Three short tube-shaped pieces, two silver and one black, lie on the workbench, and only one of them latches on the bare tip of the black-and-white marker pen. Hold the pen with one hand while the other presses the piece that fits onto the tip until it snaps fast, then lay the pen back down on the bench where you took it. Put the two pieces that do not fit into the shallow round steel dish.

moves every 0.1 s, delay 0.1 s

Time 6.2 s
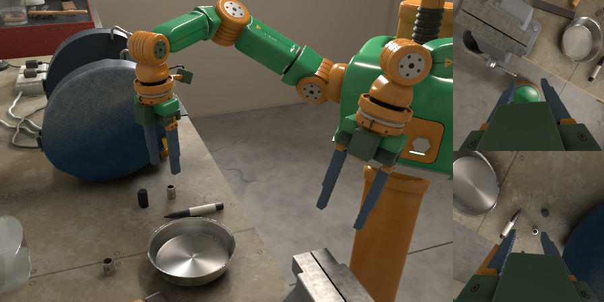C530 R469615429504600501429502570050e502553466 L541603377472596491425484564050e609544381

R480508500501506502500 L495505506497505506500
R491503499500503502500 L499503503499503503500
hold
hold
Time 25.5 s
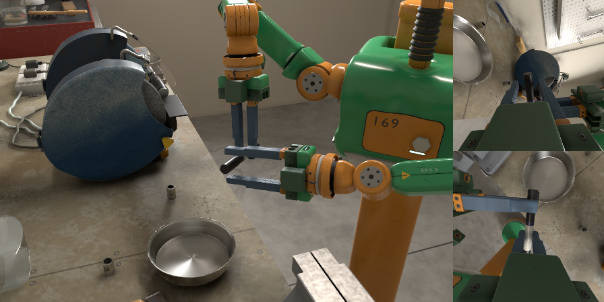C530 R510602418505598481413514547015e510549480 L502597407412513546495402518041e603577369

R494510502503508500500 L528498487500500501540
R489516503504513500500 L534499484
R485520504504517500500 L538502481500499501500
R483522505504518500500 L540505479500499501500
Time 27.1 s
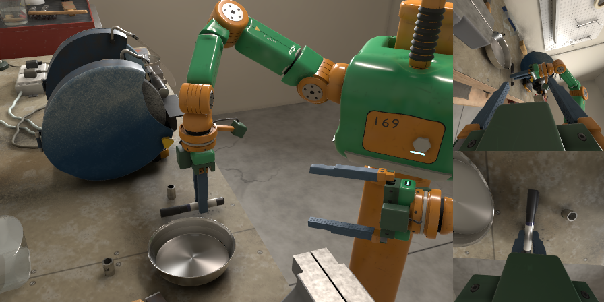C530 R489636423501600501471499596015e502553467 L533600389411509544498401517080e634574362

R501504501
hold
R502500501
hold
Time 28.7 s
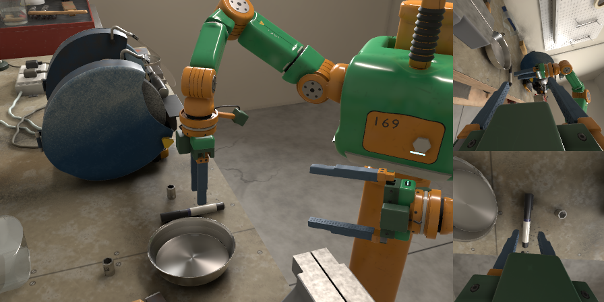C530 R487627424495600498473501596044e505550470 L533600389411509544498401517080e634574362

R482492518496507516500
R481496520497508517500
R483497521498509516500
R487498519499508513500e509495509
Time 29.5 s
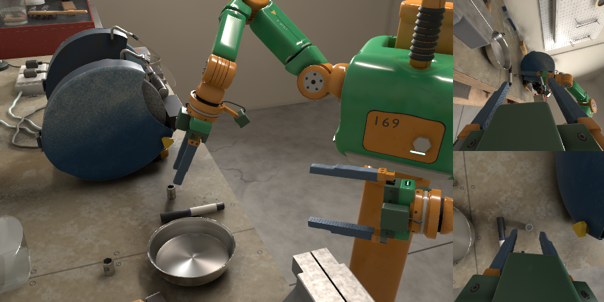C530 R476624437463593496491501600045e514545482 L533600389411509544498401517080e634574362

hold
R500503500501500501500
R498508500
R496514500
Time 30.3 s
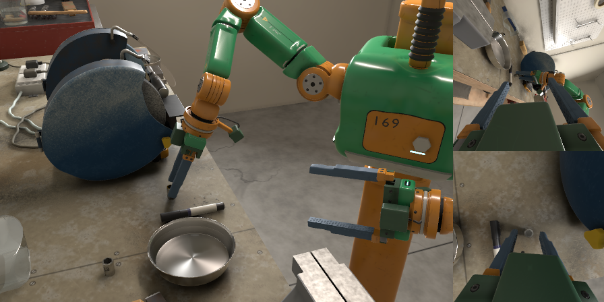C530 R473633436463593497491500600045e509549479 L533600389411509544498401517080e634574362

R498507500
hold
hold
R501499501
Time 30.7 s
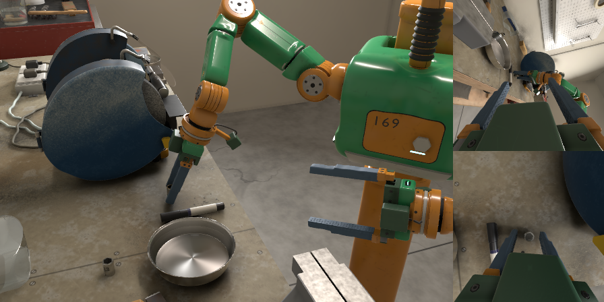C530 R472636436462592497491500600045e507551478 L533600389411509544498401517080e634574362

hold
R501499501500500500460
R501499501500500500460
R501500500500500500462
hold
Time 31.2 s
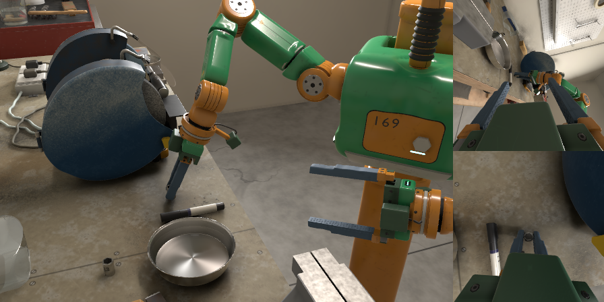C530 R472636436462592497491500600016e507551478 L533600389411509544498401517080e634574362

hold
hold
R502499501
R502495501
R503488500
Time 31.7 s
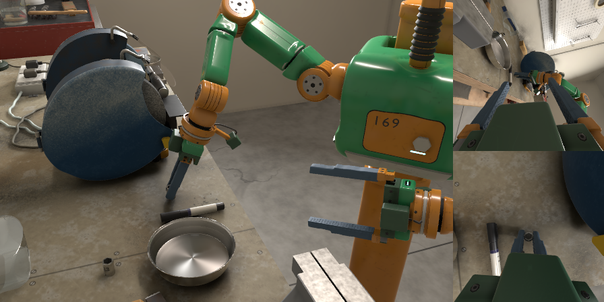C530 R472636436462593497491500600016e507551478 L533600389411509544498401517080e634574362

R506479498500499500500
R508473494500497500500
R510475482501493500500
R512480469502489500500
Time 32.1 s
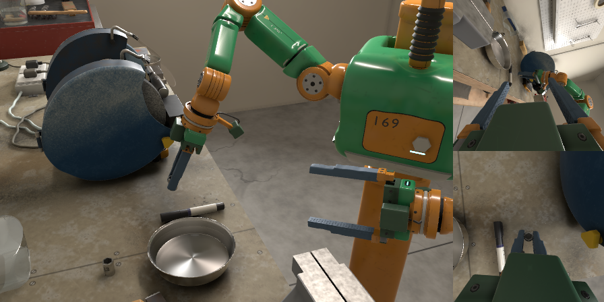C530 R473628435462592496489499599016e511547480 L533600389411509544498401517080e634574362

R513486456503485500500e493495471
R514490449503482499500e494494463
R515493446501480499500e492501464
R513495448500480499500e491506469
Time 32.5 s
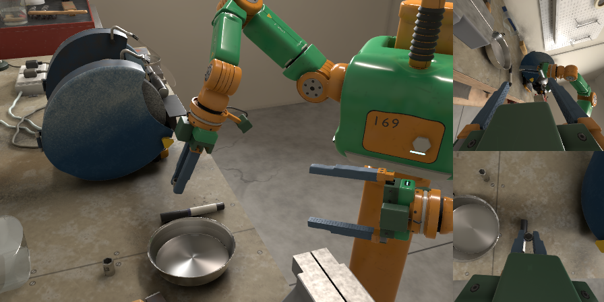C530 R478621419463593494470494595016e509545468 L533600389411509544498401517080e634574362

R510497451498480499500e492509473
R507498453496480498500e491512477
R505499456496481498500e493512479
R503500461496483499500
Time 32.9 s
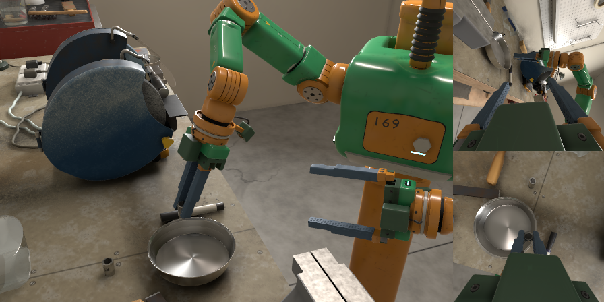C530 R482620398468593484444495583016e505548456 L533600389411509544498401517080e634574362

R502500470496487499500
R502499481497491499500
R502499491
hold
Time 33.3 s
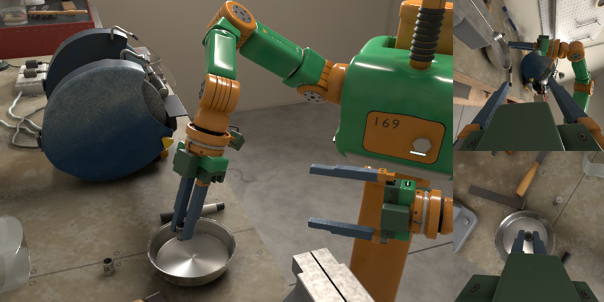C530 R482620385474593474430500571016e504551449 L533600388411509544498401517080e634574362

hold
hold
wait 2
R500500501
hold
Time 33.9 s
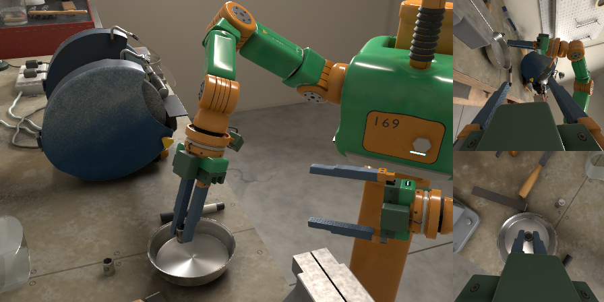C530 R482620384474593473429500570016e504551449 L533600388411509544498401517080e634574362

hold
R501499501
hold
R501500501
R502504502500499501500
R502510502
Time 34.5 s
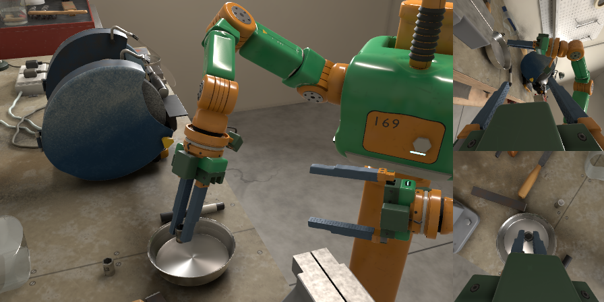C530 R482620384474593473429500570016e504551449 L533600389411509544498401517080e634574362

R502517503
R502522503
R501521502
R501517501
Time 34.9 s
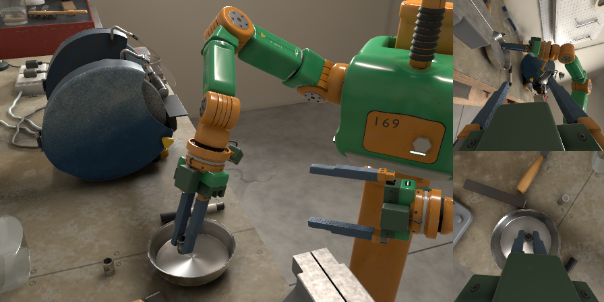C530 R482628385474593473428500570016e503553448 L533600389411509544498401517080e634574362

R502511501
R502506502
R501502501
hold
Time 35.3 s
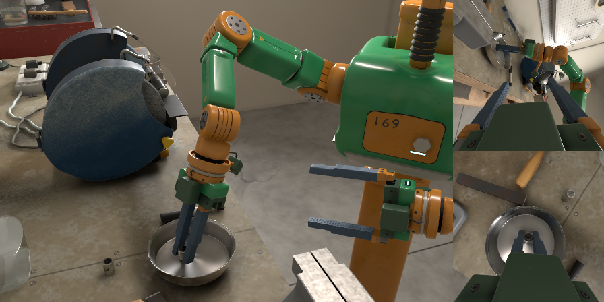C530 R482632385474593473428500570016e502554447 L533600389411509544498401517080e634574362

hold
hold
R502500501500500501522
hold
hold
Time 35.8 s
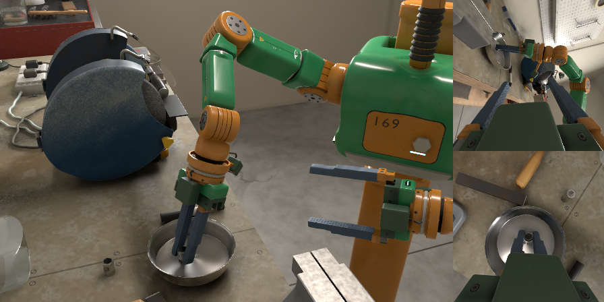C530 R482632385473593473428500570027e502554447 L533600389411509544498401517080e634574362

hold
R501496501
R501490501
R500482500499500500500
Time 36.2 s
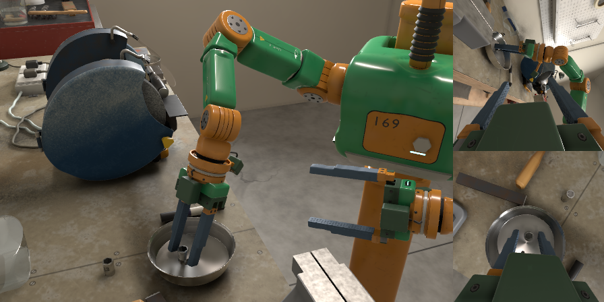C530 R482631385473593473428499570038e503554447 L533600388411509544498401517080e634574362

R499474500498501501500
R492474499496502503507
R482483498492503506500
R471494498489503509500
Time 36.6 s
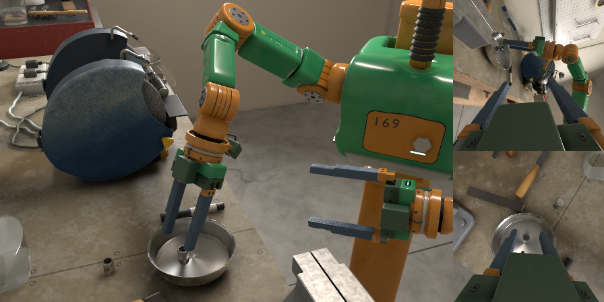C530 R480622384470590470430500571045e503551450 L534600389411509544498401517080e634574362

R465502498487503511500
R463506501488501511500
R462509505491497510500
R467509508495494508500
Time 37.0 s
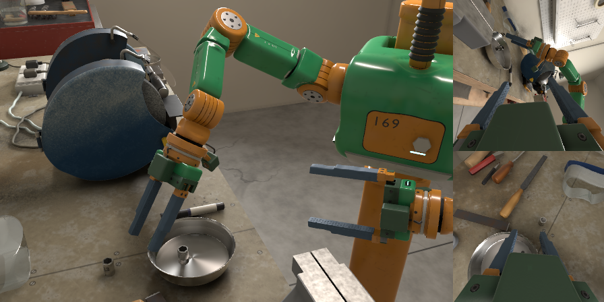C530 R465623384458579456431503572045e501555456 L533600388411509544498401517080e634574362

R476507509498494506500
R486504506500496504500
hold
R500500501
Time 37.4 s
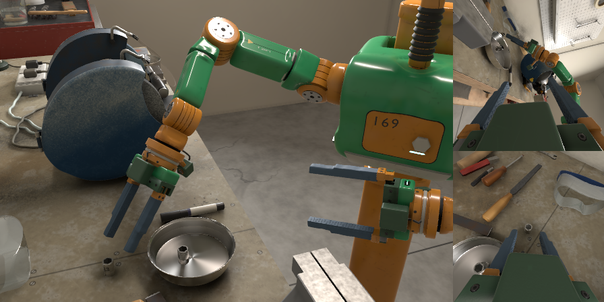C530 R455626387456575450425500567045e498560461 L533600389411509544498401517080e634574362

hold
hold
R500503499
R499507497
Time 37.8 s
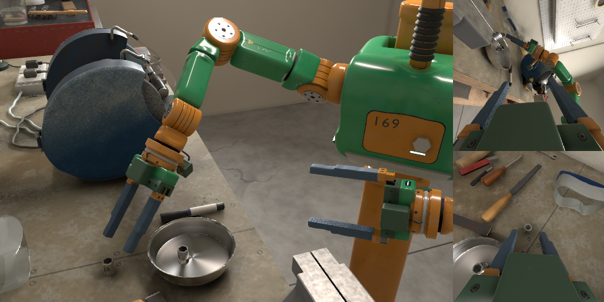C530 R455626387455575451426500567045e498560461 L533600389411509544498401517080e634574362

R496512493
R494515490
R494515490
R495513492
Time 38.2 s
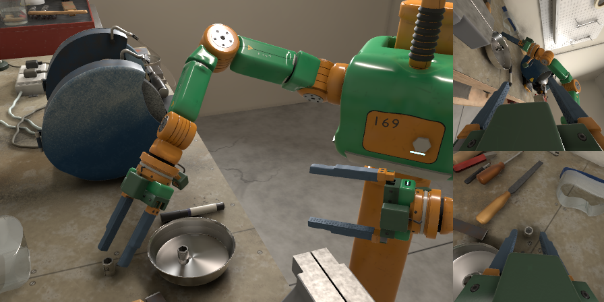C530 R453632383455575451426500567045e498562455 L533600389411509544498401517080e634574362

R497509494
R498505497
hold
hold
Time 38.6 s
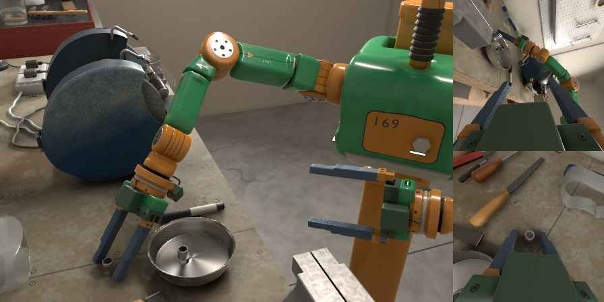C530 R451636381455575451426500567045e497564450 L533600389411509544498401517080e634574362

hold
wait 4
R502499501500500500460
R503499501500500500460
R502500501500500500463
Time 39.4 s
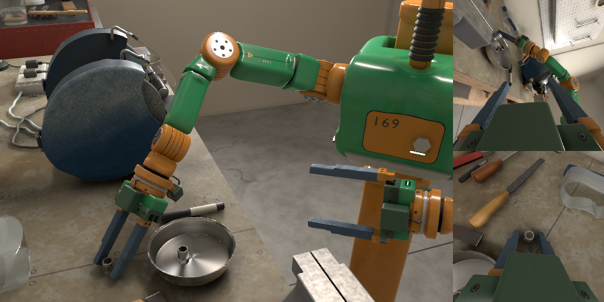C530 R451635381456575451426500567026e497564450 L533600389411509544498401517080e634574362

hold
hold
hold
R502497501
R503492502
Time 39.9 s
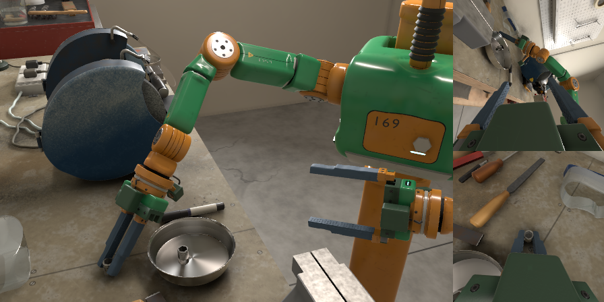C530 R451635381456575451426500567016e497564450 L533600389411509544498401517080e634574362

R507484505
R512476508500500499500
R521473510501501497500
R532476513504503493500
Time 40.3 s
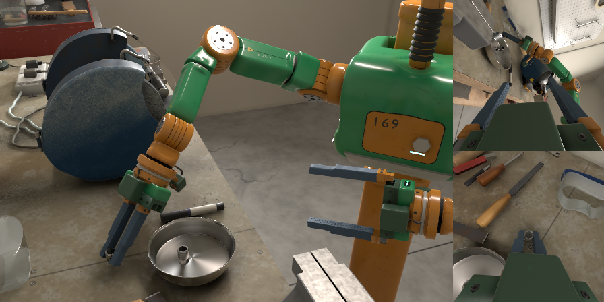C530 R453629383456575451426500567016e498561455 L533600388411509544498401517080e634574362

R543482514504504492500
R551487513503504494500
R553491510501504499500
R551494508499505504500
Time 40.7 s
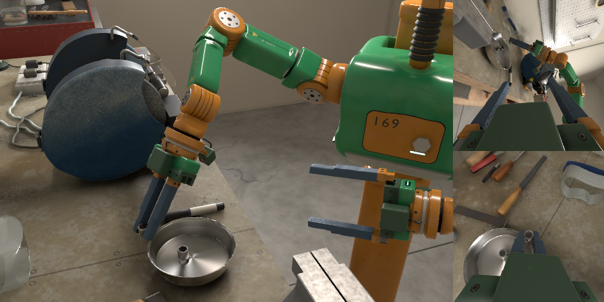C530 R469621388460580456429504571016e501555461 L533600389411509544498401517080e634574362

R543495504497504507500
R531497502496503506500
R518499501497501504500
hold
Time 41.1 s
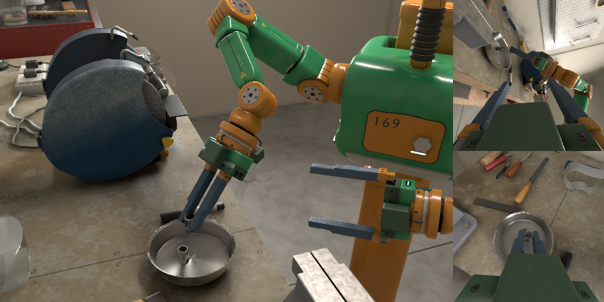C530 R487619390451576456434500575016e504549459 L534600389411509544498401517080e634574362

hold
R501499500
hold
hold
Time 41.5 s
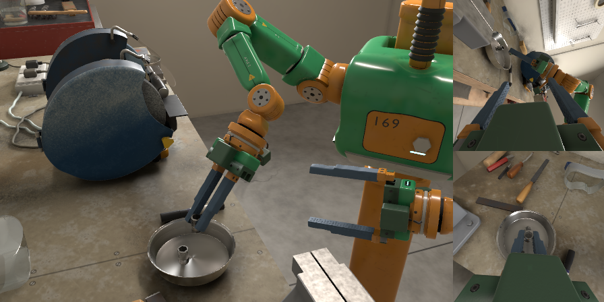C530 R488619390450575456434500575016e505548458 L533600389411509544498401517080e634574362

hold
R502505501
R503511501
R504518501
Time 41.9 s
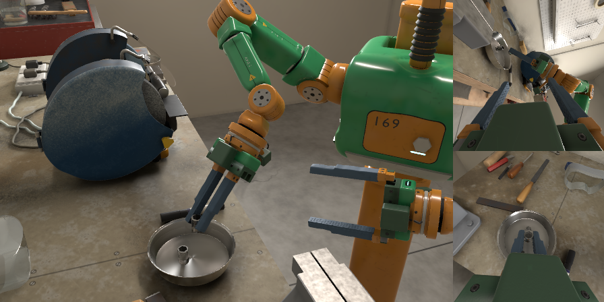C530 R488620389450575456434500575016e504549458 L533600389411509544498401517080e634574362

R505523501500501500500
R504522501
R503518501
R502512501
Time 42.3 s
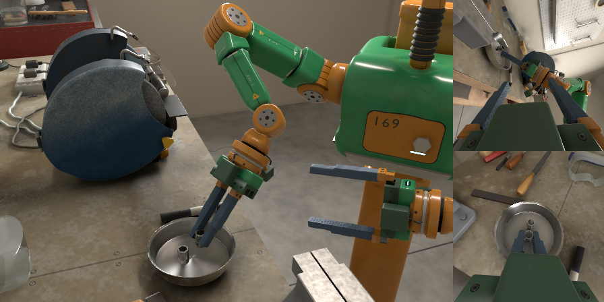C530 R490628390450575456435500576016e502553452 L533600388411509544498401517080e634574362

R501507501
hold
hold
hold
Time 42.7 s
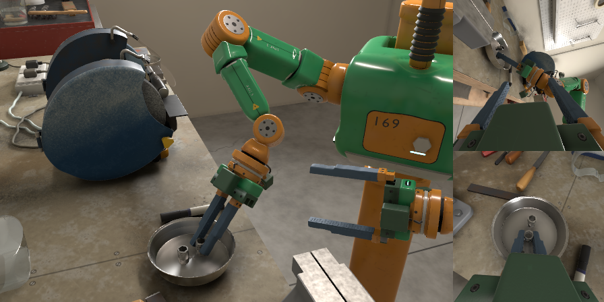C530 R490632390450575456434500576016e501555451 L533600389411509544498401517080e634574362

R501500500500500500522
hold
hold
hold
R501496501
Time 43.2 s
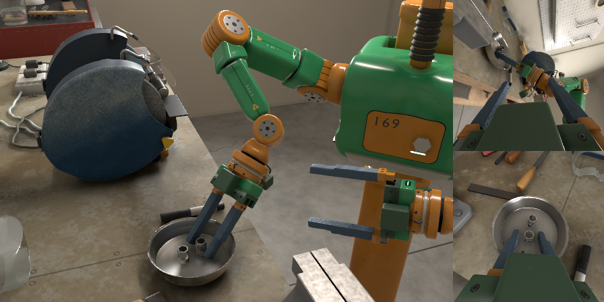C530 R490632390450575456434500576038e501555450 L533600389411509544498401517080e634574362

R501491501
R501482501
R501470501500499500500
R501461501500499500540
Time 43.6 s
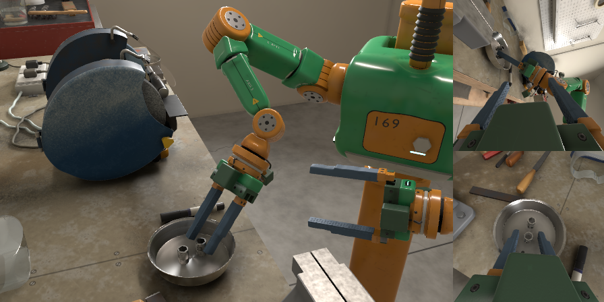C530 R490628390450575456434500576038e502553453 L533600389411509544498401517080e634574362

R501458501500500500540e510485518
R502463500501500500532e506491514
R502473500
R501484500
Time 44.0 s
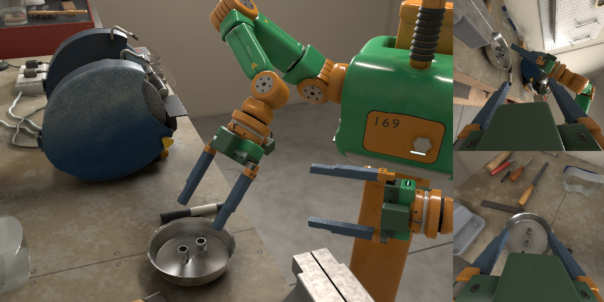C530 R490612390451575456434500575080e506547461 L534600389411509544498401517080e634574362

hold
hold
hold
hold
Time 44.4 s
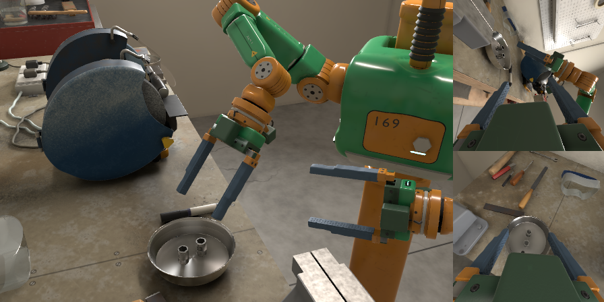C530 R490608389451575456434500575080e507546462 L533600389411509544498401517080e634574362

hold
R501499501
hold
hold
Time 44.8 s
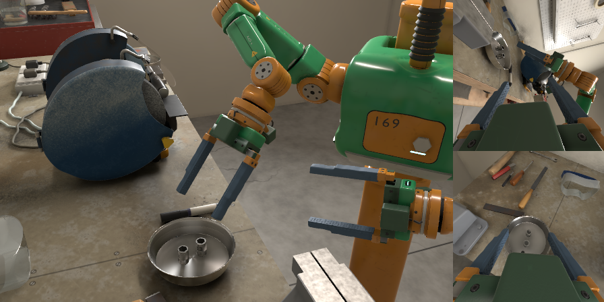C530 R490608389450575456434500575080e507546462 L533600389411509544498401517080e634574362

hold
hold
hold
hold
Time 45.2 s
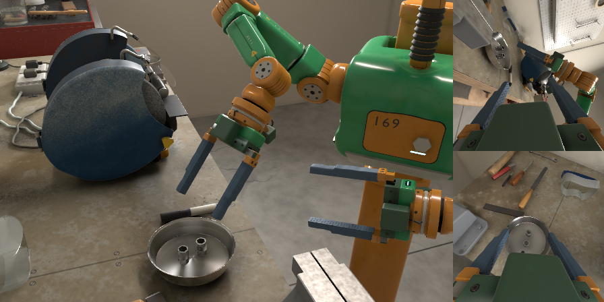C530 R490608389450575456434500575080e507546462 L533600389411509544498401517080e634574362

done
